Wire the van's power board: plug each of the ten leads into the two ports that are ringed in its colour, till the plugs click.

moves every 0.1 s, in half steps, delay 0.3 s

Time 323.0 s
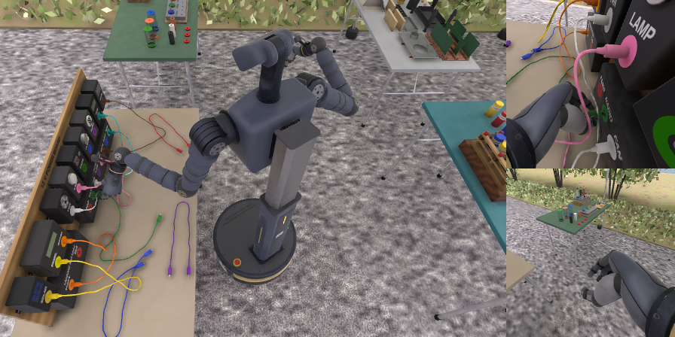C555 R547733575449585485471500596013t515527624i516567626m506543574r490540566l478539560e623739511 L345799415432574498475480595003t513465624i516440626m506455563r490458557l479459552e445770412

Lt504480493i503522491
L494500499500498500500t505478492i505524490
L492500498500496498500
L488498499500492498500t505478491
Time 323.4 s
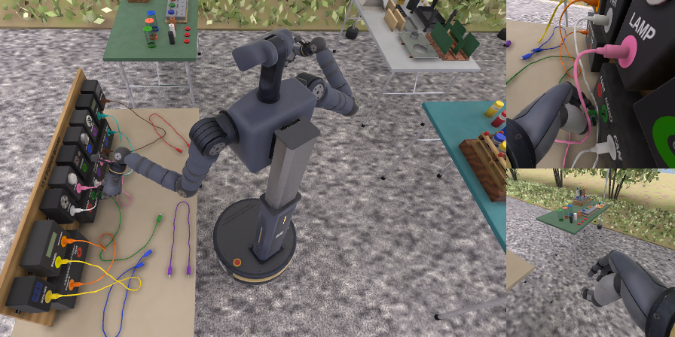C555 R547733575449585485471500596013t515527624i516567626m506543574r490540566l478539560e623739511 L345799415432574498475480595002t513464624i516440626m506455563r490457556l478459551e445770412

L485500503500490498500
L481500504500490500500
L479502503500494500500
L476502505
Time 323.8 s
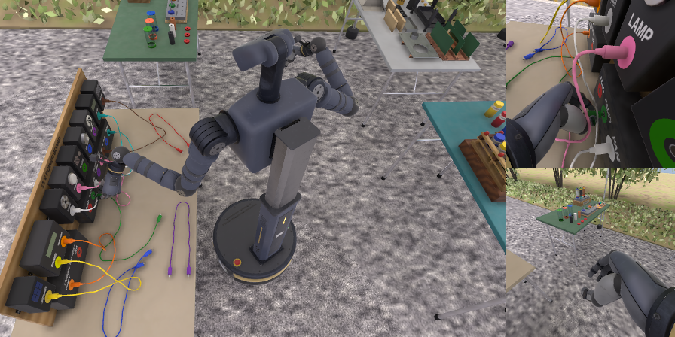C555 R547733575449585485471500596013t515527624i516567626m506543574r490540566l478539560e623739511 L345798414433574496472481594001t511463623i515440625m506455562r490457556l478459551e444769414

L476502505
L472500506
L472500506
hold
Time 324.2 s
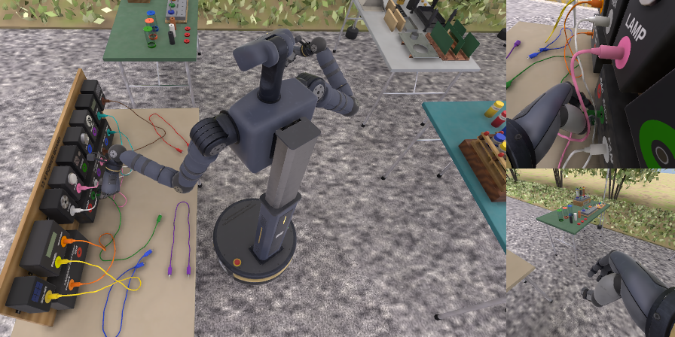C555 R547733575449585485471500596013t515527624i516567626m506543574r490540566l478539560e623739511 L343798415435575492467481593000t509461622i515439626m506455562r490457556l478459551e441768416

hold
L485502503t509484494
L492502500500500502500t508491497i503520493m500501503r500501502l500501501
L497502497500500500500t507504501i501507497m500501504r500502506l500501503
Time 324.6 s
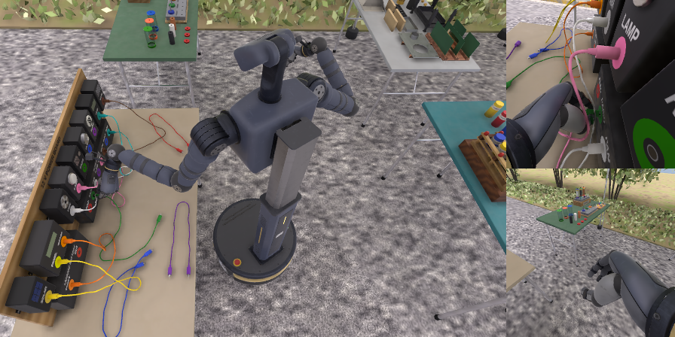C555 R547733575449585485471500596013t515527624i516567626m506543574r490540566l478539560e623739511 L343798415435576491466482592000t508459621i515437626m506455562r490457556l478459551e439767417

L500500498t506511502i500498499m500501510l500501505
L500500498t506511502m500501506l501501505
L502500499499504504500t506510502i500496500m500500504r500500502
L515504499500512510500t503507501i500499500m500500502r500500502l500500502
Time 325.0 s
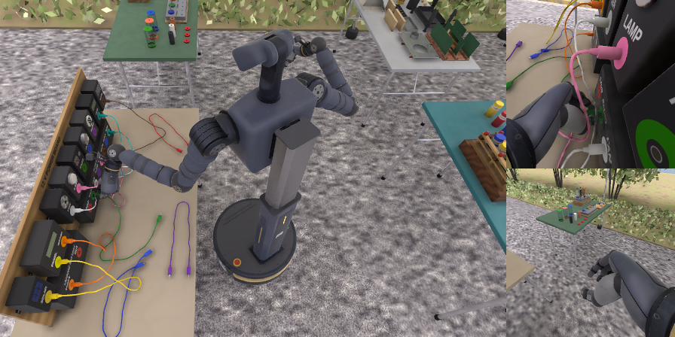C555 R547733575449585485471500596013t515527624i516567626m506543574r490540566l478539560e623739511 L343798415435576491466482592001t510463622i515438625m506456565r490458560l478460553e440768417

R500500500 L527506500498520516500t502505501m500500502r500500502l500500502
L533508500498526518500m500500502r500500502
L531506499497526520500m500500502e563514443
L525506500499518514500t499500500r500501501l500500501
